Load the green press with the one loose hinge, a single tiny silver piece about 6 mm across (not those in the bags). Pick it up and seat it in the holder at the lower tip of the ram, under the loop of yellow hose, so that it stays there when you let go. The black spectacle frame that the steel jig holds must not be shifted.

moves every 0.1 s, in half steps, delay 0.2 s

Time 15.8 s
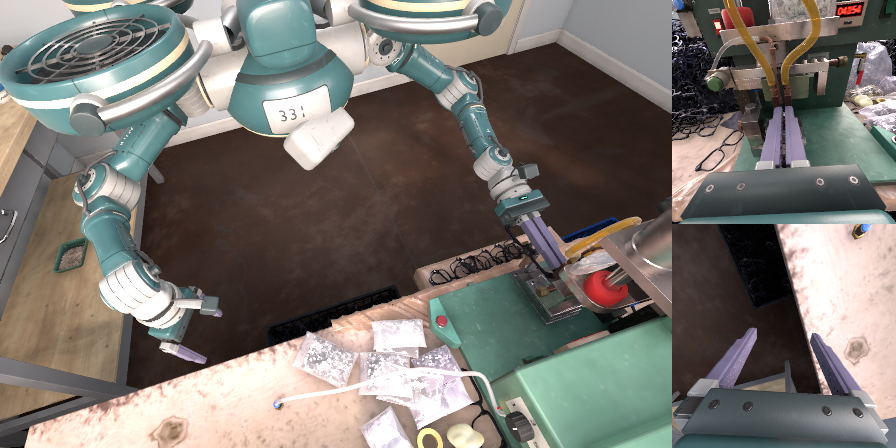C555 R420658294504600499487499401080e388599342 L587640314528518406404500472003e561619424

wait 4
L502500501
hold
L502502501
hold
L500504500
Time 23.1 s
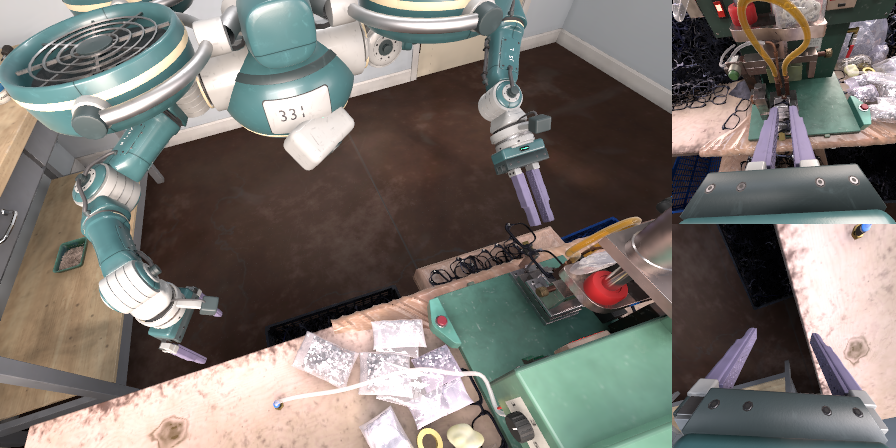C555 R420658294504600499487499401080e388599342 L582630332524553419404500472015e572574430

done
